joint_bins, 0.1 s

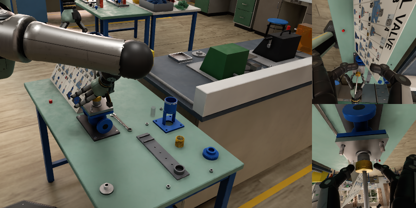R joints 86 43 -112 117 -32 0 -23, 435 -9 156, 1 63 -78, -100 1 -1, 47, tips 0 -33 145, 23 100 131, 0 32 146, -23 98 133. L joints 130 64 -128 116 -70 24 -38, 463 301 302, 0 -25 -97, 100 0 0, 24, tips 0 22 129, 23 -102 130, 0 -20 131, -23 -102 130. Torso joints 781. Base. Camera -8 -1040 778, 51 70 -50, 83 -56 7

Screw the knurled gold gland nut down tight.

128 128 128 128 128 128 128 89 128 131 128 128 127 129 128 125 128 128 128 128 128 128 128 128 128 128 128 49 128 128 128 128 128 128 128 128 128 128 128 128 128 128 128 128
